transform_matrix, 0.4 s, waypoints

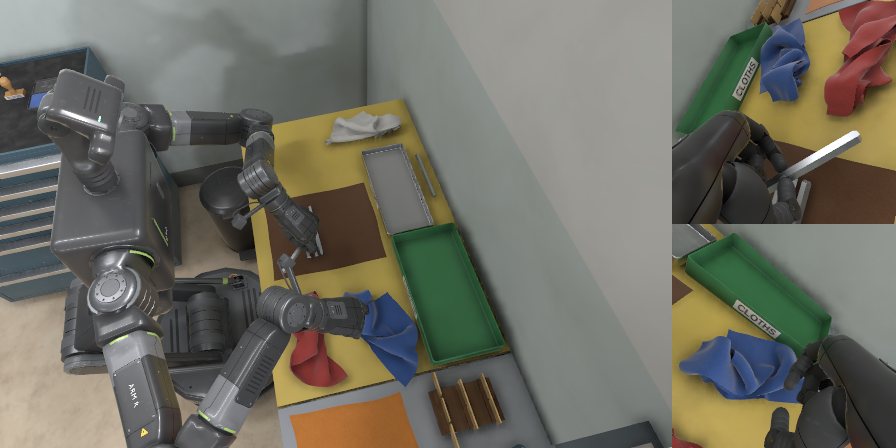R 441 -320 130, -1 0 -100, 100 0 -1, 9, tips 17 30 107, 18 64 108, 7 43 74, -10 40 66, -21 39 59. L 388 -81 65, 0 -1 -100, -69 73 0, 2, tips 18 -34 106, 18 -57 108, 6 -45 63, -10 -43 56, -22 -42 51. Base. Camera 407 -621 1037, 7 51 -86, 97 -23 -6
right matrix: -0.003 1.000 -0.006 0.441 1.000 0.003 0.002 -0.320 0.002 -0.006 -1.000 0.130; gripper: 0.009; thumb: 0.017 0.030 0.107; index: 0.018 0.064 0.108; middle: 0.007 0.043 0.074; ring: -0.010 0.040 0.066; little: -0.021 0.039 0.059
left matrix: -0.726 -0.687 0.000 0.388 -0.687 0.726 -0.006 -0.081 0.004 -0.004 -1.000 0.065; gripper: 0.002; thumb: 0.018 -0.034 0.106; index: 0.018 -0.057 0.108; middle: 0.006 -0.045 0.063; ring: -0.010 -0.043 0.056; little: -0.022 -0.042 0.051
base: 0.000 0.000 0.000

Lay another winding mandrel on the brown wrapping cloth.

right matrix: -0.003 1.000 -0.006 0.441 1.000 0.003 0.001 -0.320 0.001 -0.006 -1.000 0.130; middle: 0.007 0.043 0.073; ring: -0.010 0.040 0.065
left matrix: -0.297 -0.955 0.000 0.401 -0.955 0.297 -0.001 -0.033 0.001 0.000 -1.000 0.064; gripper: 0.000; thumb: 0.018 -0.040 0.103; index: 0.020 -0.051 0.105
